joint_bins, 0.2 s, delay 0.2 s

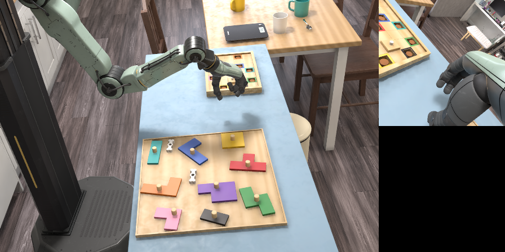R joints 4 22 98 18 -87 -27, 681 36 898, 0 0 -100, 89 45 0, 49, tips 20 21 149, 30 91 151, 8 88 150, -14 49 80. Torso joints 640. Base. Camera 747 -1364 1848, -13 78 -61, 99 9 -9

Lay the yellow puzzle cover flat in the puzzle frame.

137 129 126 128 128 127 57 128 129 128 128 127 128 128 126 128 128 128 128 128 128 128 128
